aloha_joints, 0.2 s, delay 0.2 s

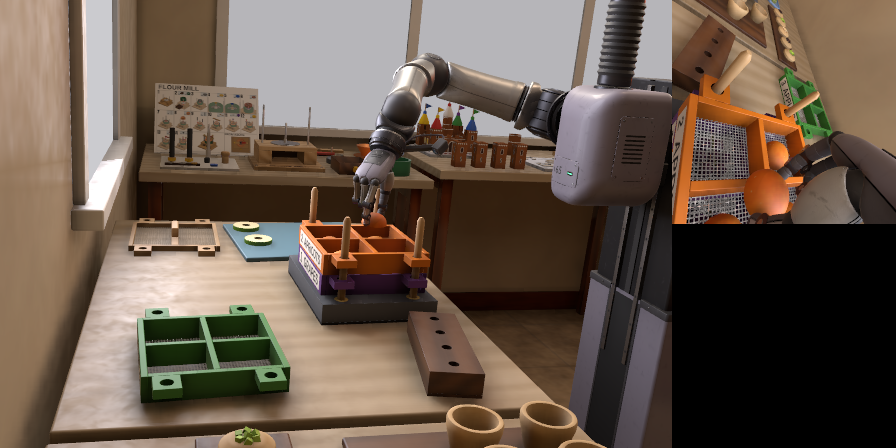R joints 106 27 72 98 -95 -44 30, 518 70 135, 0 0 -100, 69 73 0, 22, tips 13 15 105, 13 63 105, 5 36 57, -8 35 51. Torso joints 791. Base. Camera 857 1185 420, -23 -94 -25, -97 22 7
[1.848, 0.472, 1.260, 1.711, -1.661, -0.776, 0.519, 0.28, 0.013, 0.015, 0.105, 0.013, 0.063, 0.105, 0.005, 0.036, 0.057, -0.008, 0.035, 0.051, 0.791, 0.000, 0.000, 0.000]

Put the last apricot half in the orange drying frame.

[1.826, 0.315, 1.263, 1.668, -1.723, -0.769, 0.650, 0.09, 0.013, 0.019, 0.104, 0.013, 0.058, 0.104, 0.005, 0.036, 0.057, -0.008, 0.034, 0.051, 0.791, 0.000, 0.000, 0.000]
